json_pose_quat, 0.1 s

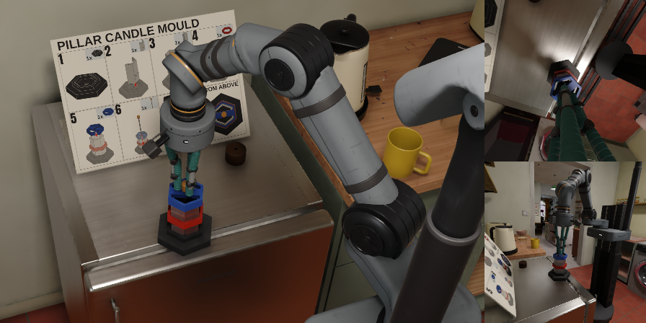R 566 214 149, 3 0 -100, -39 -92 -1, 16. Camera -417 566 1242, 64 -31 -70, -38 -92 6
{"arm": {"position": [0.566, 0.214, 0.149], "rotation": [0.003, -0.980, 0.197, -0.013], "gripper": 0.016}}

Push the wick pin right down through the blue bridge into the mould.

{"arm": {"position": [0.567, 0.213, 0.139], "rotation": [0.001, -0.980, 0.197, -0.010], "gripper": 0.001}}
